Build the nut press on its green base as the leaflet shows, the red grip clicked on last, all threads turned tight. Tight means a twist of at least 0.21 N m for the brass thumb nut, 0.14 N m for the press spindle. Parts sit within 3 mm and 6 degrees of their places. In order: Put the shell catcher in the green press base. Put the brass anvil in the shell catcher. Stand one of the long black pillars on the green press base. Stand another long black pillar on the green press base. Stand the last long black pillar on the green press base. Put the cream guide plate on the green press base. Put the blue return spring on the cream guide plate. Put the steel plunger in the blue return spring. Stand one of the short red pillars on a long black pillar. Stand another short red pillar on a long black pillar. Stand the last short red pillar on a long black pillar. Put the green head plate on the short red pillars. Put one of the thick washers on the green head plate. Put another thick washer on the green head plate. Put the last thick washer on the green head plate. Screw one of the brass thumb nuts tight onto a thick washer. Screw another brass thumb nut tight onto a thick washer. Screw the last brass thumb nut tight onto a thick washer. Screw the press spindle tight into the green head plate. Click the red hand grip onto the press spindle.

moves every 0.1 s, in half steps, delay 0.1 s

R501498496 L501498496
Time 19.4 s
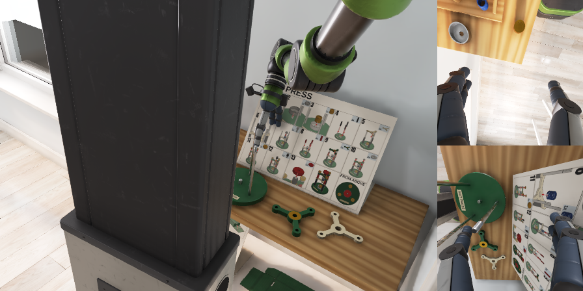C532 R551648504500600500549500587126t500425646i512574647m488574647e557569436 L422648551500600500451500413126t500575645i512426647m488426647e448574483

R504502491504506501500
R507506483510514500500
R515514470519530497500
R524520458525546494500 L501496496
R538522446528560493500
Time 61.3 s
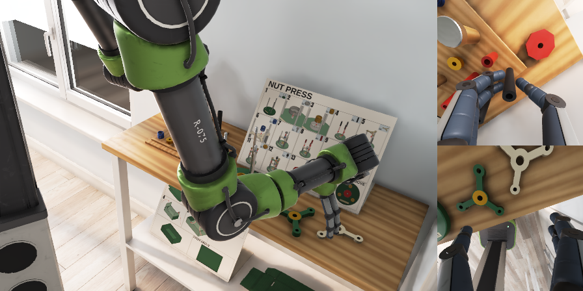C532 R572666433500600500561500421126t500425646i512574647m488574647e509607375 L491674586500600500490500600016t500517645i512484647m488484647e451600495

Lt500496500i500505500m500506500
Lt500501500i500505500m500501499
Li500502500m500500499
Lt500493497i500504498m500506497
Lt500486494i500507496m500510496
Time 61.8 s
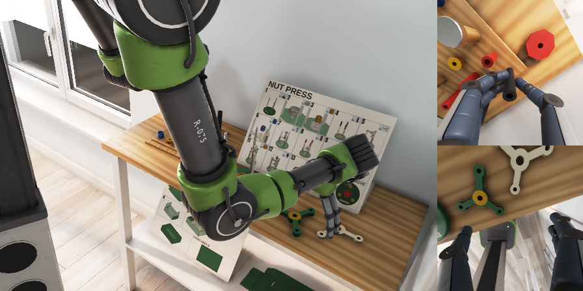C532 R572666433500600500561500421126t500425646i512574647m488574647e509607375 L491674586500600500490500600011t500517646i512489647m488488647e451600495

L500494498m500511497
L500478498t500489496i500507497m500510496
L501458496
L502436488500502498500
L505420472500506498500m500510496
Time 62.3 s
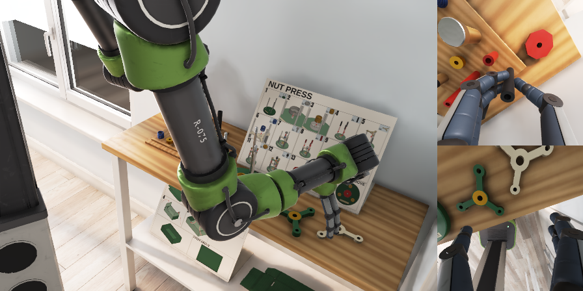C532 R572666433500600500561500421126t500425646i512574647m488574647e509607375 L491671586500600500490500600006t500513644i512490646m488490646e451600495

L514412446500512500500
L520410420500518500500i500508497m500511496
L528416399500522500500t500488495i500509496m500512495
L530422388500524500500t500486494i500510496m500514494
L531428382498526502500t500485494i500511496
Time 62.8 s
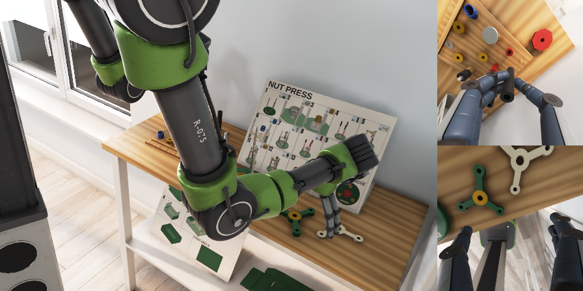C532 R572666433500600500561500421126t500425646i512574647m488574647e509607375 L494655576500600501499499600006t500513644i512490646m488490646e447605485

L532432380498528502500
L532436378498528500500t500486494
L532438378498528500500
L532440378498528500500
L534442376498528500500
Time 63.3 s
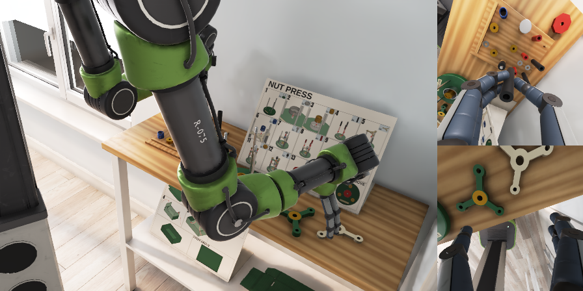C532 R572666433500600500561500421126t500425646i512574647m488574647e509607375 L501641551500600501518499598005t500512644i512490646m488490646e442609471

L534442376500528500500
L534444376500528500500
L534444376498528500500
L534444376498528500500
L535446374498528500500
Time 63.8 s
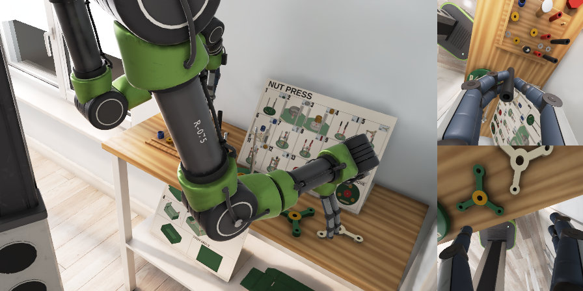C532 R572666433500600500561500421126t500425646i512574647m488574647e509607375 L508629526500600501537499593005t500512644i512490646m488490646e439611463

L535450374498530500500
L535454374498530500500
L534460376498528500500i500511495m500515493
L530476388498526500500
L525496407498522500500
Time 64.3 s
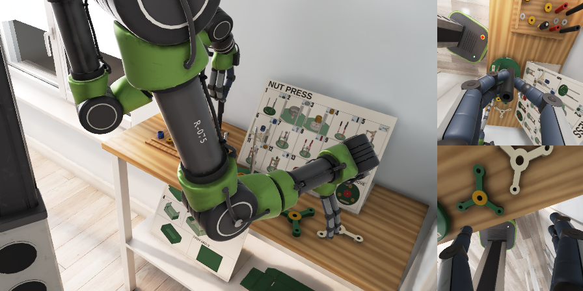C532 R572666433500600500561500421126t500425646i512574647m488574647e509607375 L515619501500600501555499583005t500512644i512490646m488490646e438611460

L515514438
L508526465t500488495i500509496m500514494
L502522486t500491497i500507497m500511495
hold
hold
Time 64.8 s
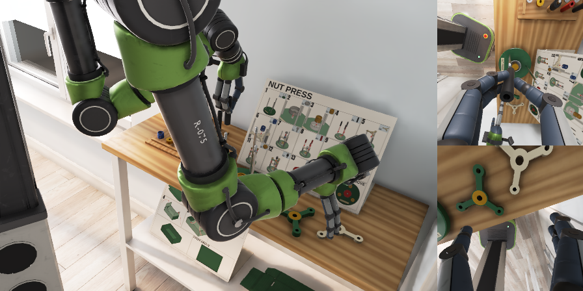C532 R572666433500600500561500421126t500425646i512574647m488574647e509607375 L519621488500600500563500578006t500513644i512490646m488490646e437611458

hold
hold
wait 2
L496500501
hold
hold
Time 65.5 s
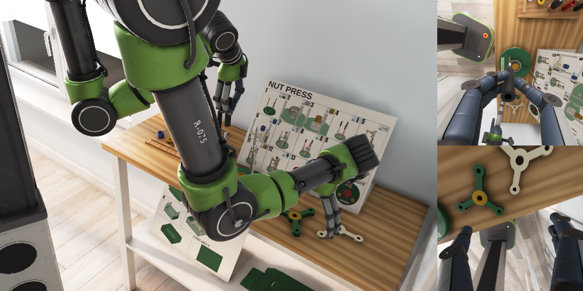C532 R572666433500600500561500421126t500425646i512574647m488574647e509607375 L519621488500600500563500578006t500513645i512490646m488490646e436611458

L498498500
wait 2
L498510500498500502500
L498524500
L498532500495500503500
L496530499
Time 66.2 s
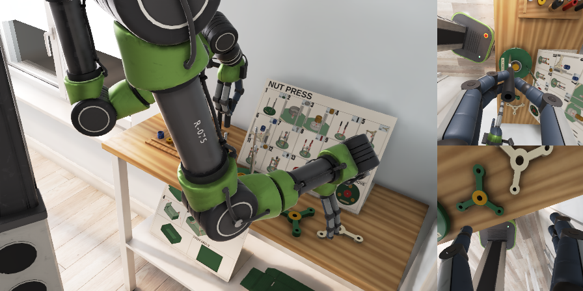C532 R572666433500600500561500421126t500425646i512574647m488574647e509607375 L519623488500600499563501578006t500513645i512490646m488490646e436611458

L496524499
L496520499
hold
hold
hold
